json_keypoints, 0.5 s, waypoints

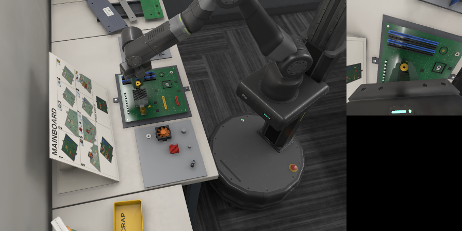R 531 -335 893, 0 0 -100, -99 11 0, 20. Base. Camera 948 420 1882, -36 -45 -82, -79 61 1
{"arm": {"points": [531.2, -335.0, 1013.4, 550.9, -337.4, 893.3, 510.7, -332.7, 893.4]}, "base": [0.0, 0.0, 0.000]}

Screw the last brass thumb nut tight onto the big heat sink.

{"arm": {"points": [531.7, -335.0, 1013.3, 537.6, -348.7, 893.3, 525.1, -320.7, 893.4]}, "base": [-0.1, 0.1, 0.000]}
